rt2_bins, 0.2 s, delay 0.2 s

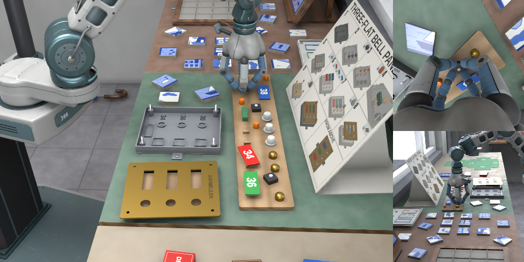R 580 254 31, 0 0 -100, 95 32 0, 20, tips 0 -18 158, 20 0 158, 0 21 158, -20 0 158. Base. Camera 890 -867 725, -30 75 -59, 93 35 -3

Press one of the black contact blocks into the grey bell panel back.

0 127 121 139 128 128 128 249 128 128 128 128 128 128 128 128 128 127 128 128 128 128 128
